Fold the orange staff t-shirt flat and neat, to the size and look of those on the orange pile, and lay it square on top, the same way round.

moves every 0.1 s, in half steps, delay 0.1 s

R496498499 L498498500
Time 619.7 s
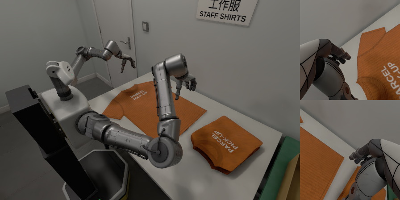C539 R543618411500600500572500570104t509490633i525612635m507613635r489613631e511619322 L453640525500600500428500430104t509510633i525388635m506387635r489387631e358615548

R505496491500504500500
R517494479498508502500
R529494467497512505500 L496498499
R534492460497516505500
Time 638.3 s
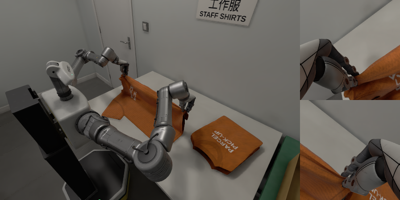C539 R549649411500600500572500570000t517539635i526553635m505555636r489551632e499611310 L446649519500600500428500430000t517459635i527446636m503449635r489450631e354621550

R478472479t506541478 L477472484t506459478
R479472481t506541479 L479472483t506459478
R481474483t506541479 L481474483t506459478
R483476485t506541479 L481478485t506459478
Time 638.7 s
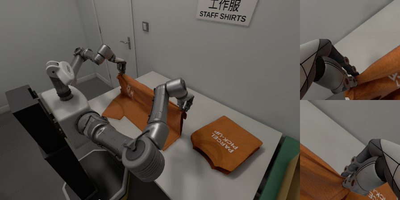C539 R545643407500600500572500570000t517539635i526553635m505555636r489551632e492603307 L441643516500600500428500430000t517459635i527446636m503449635r489450631e353616549

R483478485t506541478 L484480487t506459478
R484480487498498500500t506541478 L484482489t506459478
R488486490t506541479 L486486492t506459478
R493492495t506541479 L493492495t506459478
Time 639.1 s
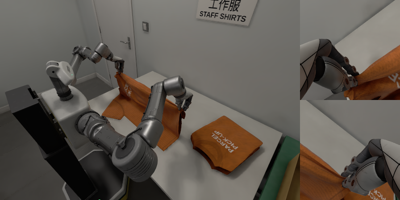C539 R542639404500600500571500570000t517539634i526553635m505555636r489551632e487598305 L438639513500600500428500430000t517459635i527446636m503449635r489450631e352613548

Rt506541479 L498496498t506459478
R498498498t506541478 Lt506459478
Rt506541478 Lt506459478
Rt506541479 Lt506459478
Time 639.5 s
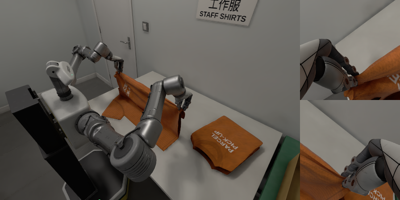C539 R541639404500600499571501570000t517539635i526553635m505555636r489551632e486598305 L438638512500600500428500430000t517459635i527446636m503449635r489450631e352612548

Rt506541479 Lt506459478
Rt506541479 Lt506459478
Rt506541478 Lt506459478
Rt506541478 Lt506459478
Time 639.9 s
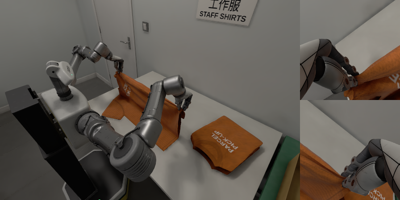C539 R541638404500600499571501570000t517539635i526553635m505555636r489551632e486598305 L438638512500600499428500430000t517459635i527446636m503449635r489450631e352612548

Rt506541479 Lt506459478
Rt506541479 Lt506459478
Rt506541479 Lt506459478
Rt506541478 Lt506459478
Rt506541478 Lt506459478
Rt506541479 Lt506459478
R500502502t506541479 L498502502t506459478
R507508507t506541479 L506510509498500502500t506459478
R513516514498500502500t506541478 L513518514t506459478
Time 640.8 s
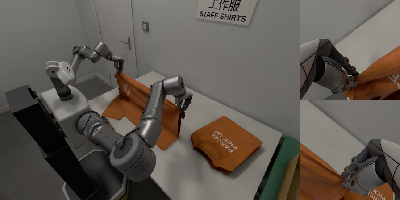C539 R541639404500600499571501570000t517539635i526553635m505555636r489551632e486598305 L438639512500600500428500430000t517459635i527446636m503449635r489450631e352613548

R517522517t506541478 L517522517498500502500t506459478
R518524519498500502500t506541478 L518524519498500502500t506459478
R517524517498500502500t506541479 L516524520t506459478
R518524519496500503500t506541479 L518524519498500502500t506459478
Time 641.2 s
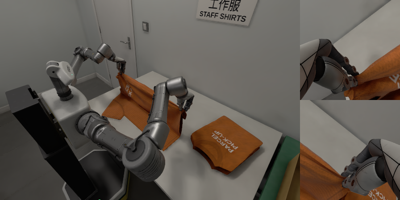C539 R545643407498600498571503570000t517539634i526553635m505555636r489551632e494605308 L442643516498600498428497430000t517459635i527446636m503449635r489450631e353616549

R518524521t506541478 L518528521496500503500t506459478
R520528523496500501500t506541478 L520530523t506459478
R522530523496500503500t506541478 L520530523496500503500t506459478
R522530523496500503500t506541478e541546536 L522530525t506459478
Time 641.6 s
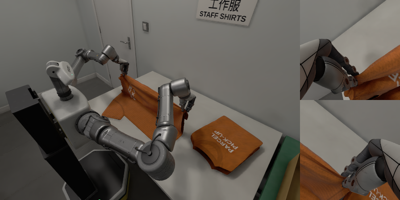C539 R549649411496600496571505570000t517539634i526553635m505555636r489551632e504617313 L446649520496600496429494430000t517459635i527446636m503449635r489450631e355620550

R522530525496500503500t506541478 L522530525496500503500t506459478
R522530525496500503500t506541478 L523530527496500503500t506459478
R523530527496500503500t506541478 L523532527496500503500t506459478
R525530526496500503500t506541478 L525532526498500502500t506459478
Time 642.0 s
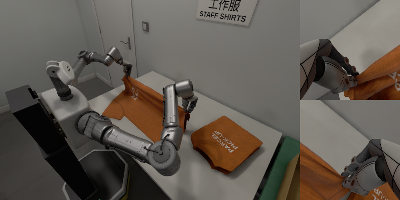C539 R554656416493600494571509570000t517539634i526553635m505555636r489551632e511625320 L451656525493600493429490430000t517459635i527446636m503449635r489450631e358625550

R525530526496500503500t506541478 L525532526496500503500t506459478
R525532526496500503500t506541478 L525534526497500505500t506459478
R525530526496500503500t506541478 L525532528496500503500t506459478
R525530526496500503500t506541478 L525532526496500503500t506459478
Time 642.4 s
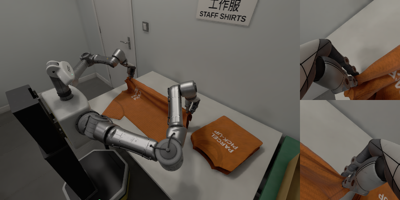C539 R560663422491599491571513570000t517539634i526553635m505555636r489551632e517633328 L457663530490599490429486431000t517459635i527446636m503449635r489450631e362629551

R525530526496500503500t506541478 L523532527496500503500t506459478
R525530526496500503500t506541478 L523530527497500505500t506459478
R525530526494500503500t506541478 L525528526497500505500t506459478
R525528526494500503500t506541478 L525528526496500503500t506459478
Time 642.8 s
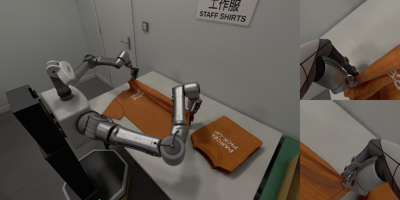C539 R565669427488599488570517569000t517539634i526553635m505555636r489551632e521639336 L462669536487598488430482431000t517459635i527446636m503449635r489450631e366634550

R522526525496500503500t506541478i492477488 L522528525496500503500t506459478
R522526525496502503500t506541478 L522528525496500503500t506459478
R522524523496500503500t506541478 L522526523496500503500t506459478
R522524523495500505500t506541478 L522526525497500505500t506459478
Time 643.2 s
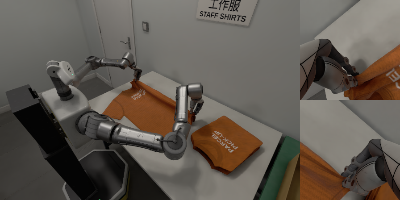C539 R571676432485598485570521568000t517539634i526553635m505554636r489551632e524643345 L468675541484597485430478432000t517459635i527446636m503449635r489450631e371637550

R520522523495500505500t506542478m500485492 L520524523497500505500t506459478e525504494
R520522523t506542478 L520522521496500503500t506459478
R518520521496500503500t506542478 L518520521496500503500t506459478
R518518519496500503500t506542479 L518518521497500505500t506459478
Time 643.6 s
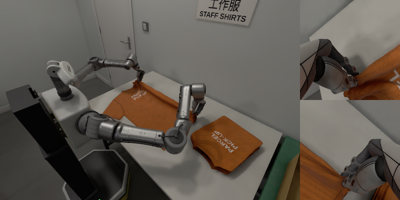C539 R576681437481596482569526568000t517540634i526553635m507555636r489551632e526646353 L473681546481596482431473433000t517459635i527446636m503449635r489450631e375638548

R518516519496500503500t506542479 L518518521497500505500t506459478
R518516519496500503500t506542479 L517516517496500503500t506459478
R515514518494500503500t506542478 L515516516496500503500t506459478
R515514516494500503500t506542478 L513514516496500503500t506459478
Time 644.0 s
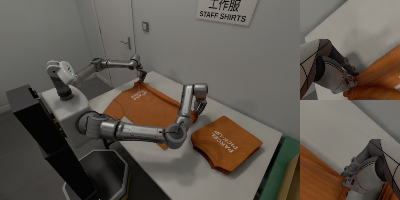C539 R580685441478595479568530567000t517540635i527554636m508555637r489551632e527648361 L477685550477595479432469434000t517459635i527446636m503449635r489450631e381640547

R513510516496500503500t506542478 L513512516496500503500t506459478
R513510514496500503500t506542478 L513510516496500503500t506459478
R511508514496500503500t506542478 L512510512496500503500t506459478
R510508512t506542478 L510510512498500502500t506459478
